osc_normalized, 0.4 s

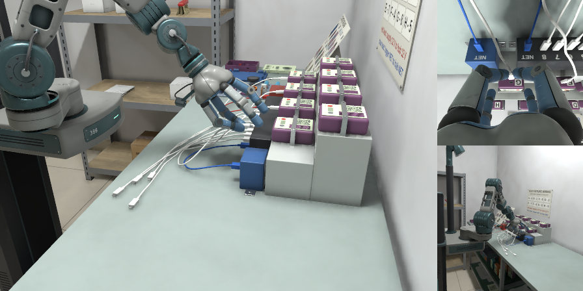R 557 47 924, 66 2 -75, 51 72 47, 57, tips 0 -15 157, 20 0 156, 0 61 166, -63 0 166. Base. Camera 743 -795 1276, -26 86 -44, 96 28 -1

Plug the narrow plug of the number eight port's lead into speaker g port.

[0.000, 0.000, 0.000, 0.000, 0.000, 0.000, 0.41, 0.000, 0.000, 0.000, 0.000, 0.000, 0.000, 0.000, 0.035, -0.012, -0.035, 0.000, -0.012, 0.000, 0.000, 0.000]
